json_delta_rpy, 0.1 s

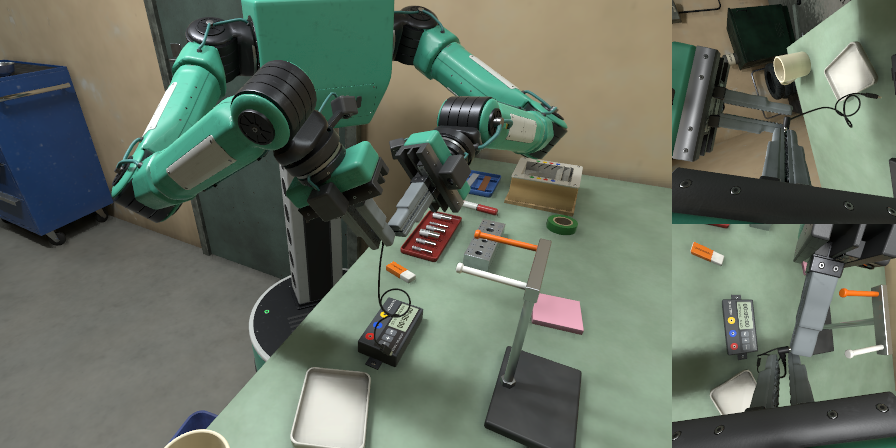R 702 -118 227, 12 54 -83, 61 62 49, 11. L 701 -88 237, 50 -76 -42, 10 53 -84, 1. Camera 1112 -306 512, -82 26 -51, 32 95 -3

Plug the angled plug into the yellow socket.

{"right": {"grip": 0.17}, "left": {"grip": 0.00}}
